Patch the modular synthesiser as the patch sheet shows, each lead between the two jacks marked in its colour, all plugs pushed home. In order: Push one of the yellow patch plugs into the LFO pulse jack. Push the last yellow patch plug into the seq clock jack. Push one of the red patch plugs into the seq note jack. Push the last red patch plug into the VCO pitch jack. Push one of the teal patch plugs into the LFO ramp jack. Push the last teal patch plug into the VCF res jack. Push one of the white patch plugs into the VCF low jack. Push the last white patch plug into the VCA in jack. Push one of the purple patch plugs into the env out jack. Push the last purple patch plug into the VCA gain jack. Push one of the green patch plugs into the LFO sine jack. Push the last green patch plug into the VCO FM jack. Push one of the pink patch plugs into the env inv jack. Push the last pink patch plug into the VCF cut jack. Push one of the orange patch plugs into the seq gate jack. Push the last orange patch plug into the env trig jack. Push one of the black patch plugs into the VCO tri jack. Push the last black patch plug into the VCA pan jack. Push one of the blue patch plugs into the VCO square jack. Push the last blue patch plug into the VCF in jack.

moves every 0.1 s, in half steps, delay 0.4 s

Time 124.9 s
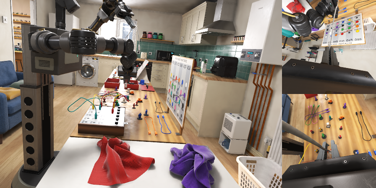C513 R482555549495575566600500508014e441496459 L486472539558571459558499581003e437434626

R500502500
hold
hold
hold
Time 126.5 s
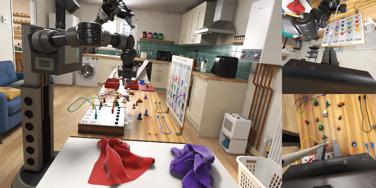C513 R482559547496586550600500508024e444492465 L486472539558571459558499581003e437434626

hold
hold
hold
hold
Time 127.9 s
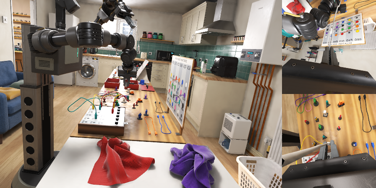C513 R482559547496586550600500508012e444492465 L486472539558571459558499581003e437434626

hold
hold
hold
hold
R491500484500496500500
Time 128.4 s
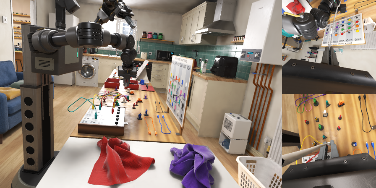C513 R482559547496586550600500508012e444492465 L486472539558571459558499581003e437434626

R480500467500490500500 L499502498
R469500446500484500500 L492512493500506500500
R459502433500480500500 L482528483500512500500
R451504416498476501500 L473548475500520500500
R443504405498472501500 L464564469500526500500
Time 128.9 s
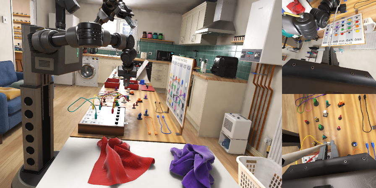C513 R481559546495586550600500509012e443492463 L486472539558571459558500581003e437434626

R439504396500468500500e444484442 L455580461500534500500
R434504390500468500500 L448590454500540503500
R434502390501468502500 L442598451500542503500e547554499
R435502388500468503500 L441602449498544501500e548558494
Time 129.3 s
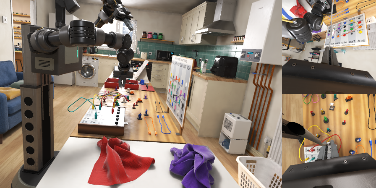C513 R473559532489587549597500523012e435491453 L483478535554570454565499576003e442438628

R437504390498466501500 L441600452500542500500
R438506392498468501500e449470469 L446594456500540500500
R441514399498470501500 L452582463500536500500
R447520410498474501500e464478482 L459568469500530500500
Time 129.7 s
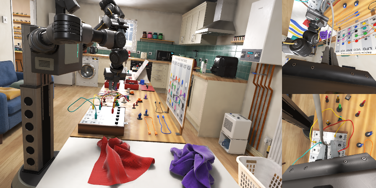C513 R460560511479586546590499543012e423489442 L473496527540571442582500557003e450448628

R456532425498476501500e475486487 L470548477500522500500
R466536438498480501500 L479534483500516500500
R476534455498486501500 L490518493
R483526468498492501500 L496508498
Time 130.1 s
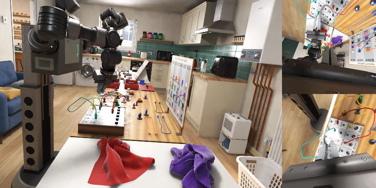C513 R449562491470586541580500560012e414485436 L463513518524571434594500534003e458459624

R489514483499496498500
hold
hold
hold
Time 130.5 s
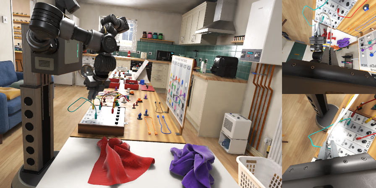C513 R443568480465586536572501569012e412485435 L459519515518571432597500525003e459463623

hold
hold
hold
hold
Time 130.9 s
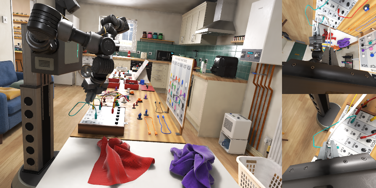C513 R442569478465587536571500570012e411485434 L459519515518571432597500525003e459463623

hold
hold
hold
hold
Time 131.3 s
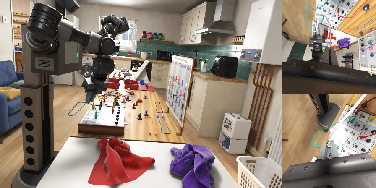C513 R442569478465587536571500570012e411485434 L459519515518571432597500525003e459463623

hold
hold
hold
hold
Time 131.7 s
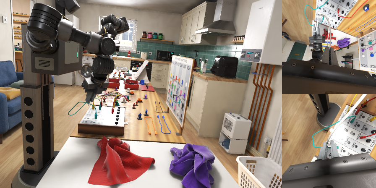C513 R442569478465587536572500570012e411485434 L459519515518571432597500525003e459463623

hold
hold
hold
hold
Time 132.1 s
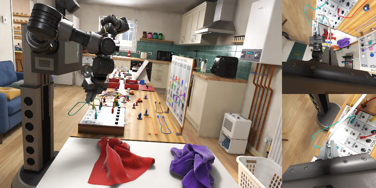C513 R442569478465587536572500570012e411485434 L459519515518571432597500525003e459463623

R500516500 L498516501
R498536501 L498532501
R498556501501500502500 L500550500
R498562501 L502554499
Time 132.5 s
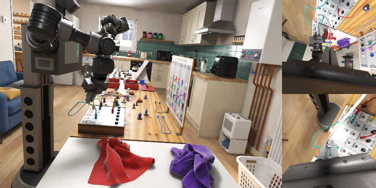C513 R442569478465587536572500570012e411485434 L459519515518571432597500525003e459463623

R500556503 L500550500
R498540501 L498536501e508520497
R498522501 L498520501e503508498
R500510500 L498510501e502504499
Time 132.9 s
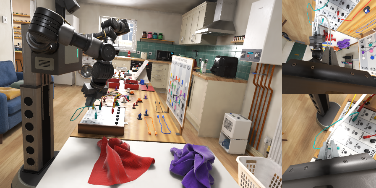C513 R441578478464586536571500570012e413490434 L459527515518571432597500525003e461468622

Le500502500
hold
hold
hold
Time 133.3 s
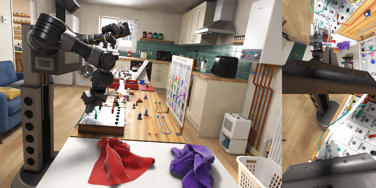C513 R441584479464586536572500570012e414493434 L459532515518571432597500525003e463471621

R498500501
hold
hold
hold
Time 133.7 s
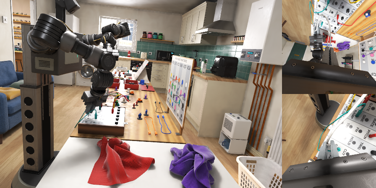C513 R442584479464586536572500570012e414493434 L459532515518571432597500525003e462471621

hold
hold
hold
hold
hold
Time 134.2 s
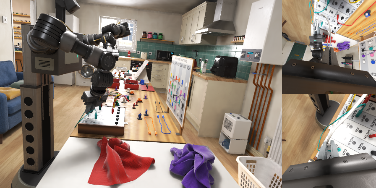C513 R441584479464586536572500570012e414493434 L459532515518571432597500525003e462471621

hold
R500502500
R499506498497500500500
R499508498
R500510500
R500512500
